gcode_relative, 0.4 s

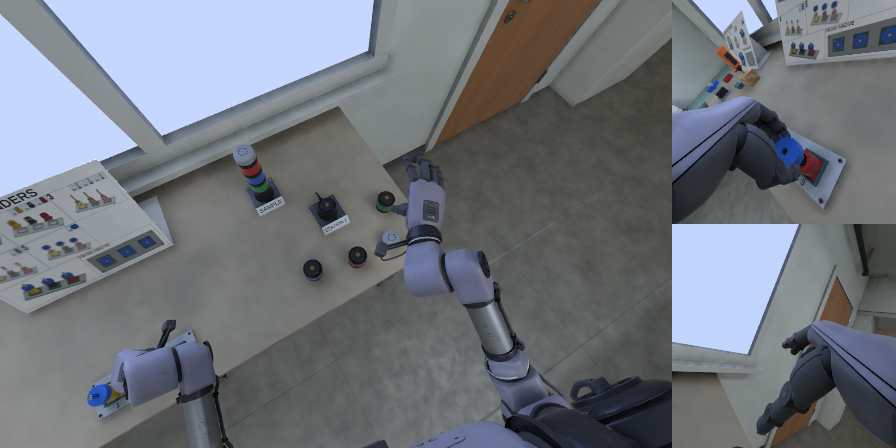R 457 -266 1124, 72 -12 -68, 57 -46 68, 96, tips 15 -12 123, 26 105 124, 5 106 125, -16 106 122, -40 102 103. L 307 389 958, 0 0 -100, -34 -94 0, 37, tips 15 -20 124, 23 -72 125, 5 -72 125, -12 -43 56, -28 -40 51. Base. Camera 213 -19 1685, 34 -12 -93, -34 -94 0

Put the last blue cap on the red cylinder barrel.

T2 G91 G1 X0.7 Y1.1 Z-8.6 A0.0 B0.0 C0.0 S22.5
